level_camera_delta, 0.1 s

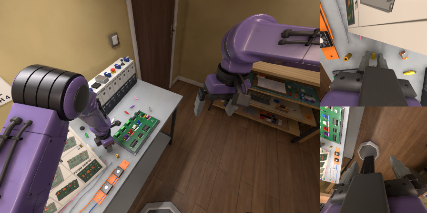R 171 304 260, 0 100 0, 100 0 5, 94. L -286 662 298, -10 99 -9, -68 0 73, 26. Base. Camera 1545, 0 74 68, 100 0 0

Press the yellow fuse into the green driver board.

R500500500 L500500500500500500474 B500500500
